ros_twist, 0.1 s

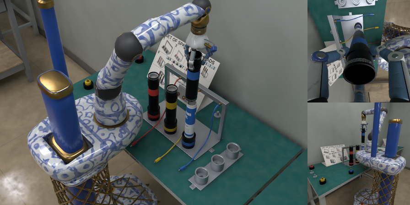R 368 -196 1231, -2 1 -100, -82 57 2, 50, tips 0 -31 146, 29 17 146, -30 18 146. Base. Camera -568 -990 2132, 49 55 -68, 74 -67 0

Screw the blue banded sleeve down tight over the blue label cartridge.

twist: {linear: {x: -0.001, y: -0.014, z: -0.068}, angular: {x: 0.01, y: -0.02, z: 0.00}}
gripper: {position: 0.036}
thumb: {thumb_x: 0.000, thumb_y: 0.000, thumb_z: 0.000}
index: {index_x: 0.000, index_y: 0.000, index_z: 0.000}
middle: {middle_x: 0.000, middle_y: 0.000, middle_z: 0.000}
cmd_vel: {linear: {x: 0.000, y: 0.000}, angular: {z: 0.00}}
